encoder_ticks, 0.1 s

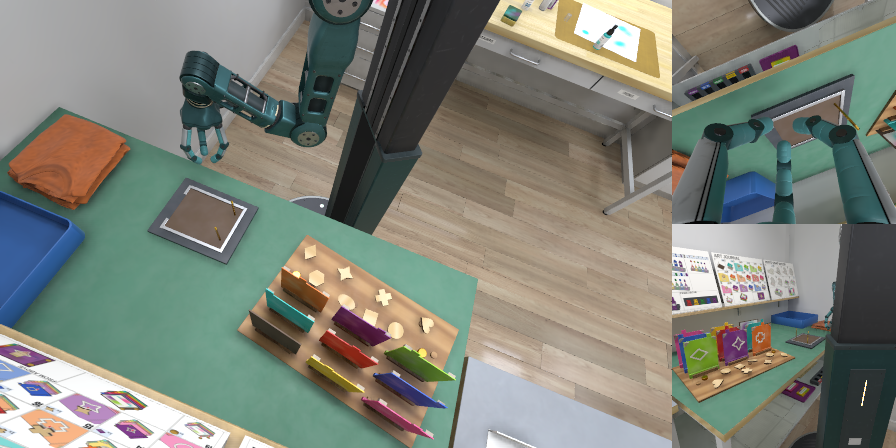R joints 10 -2 130 -18 -115 -111, 359 -25 105, 12 37 -92, -10 93 36, 27, tips 0 -24 152, 18 10 152, -18 10 153. Torso joints 776. Base. Camera 286 558 863, -25 -39 -89, -95 26 15
2164,2025,3532,1841,740,780,27,0,-24,152,18,10,152,-18,10,153,776,0,0,2048

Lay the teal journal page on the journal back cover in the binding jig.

2094,2006,3579,1874,743,763,24,0,-23,153,19,11,152,-19,11,153,776,0,0,2048
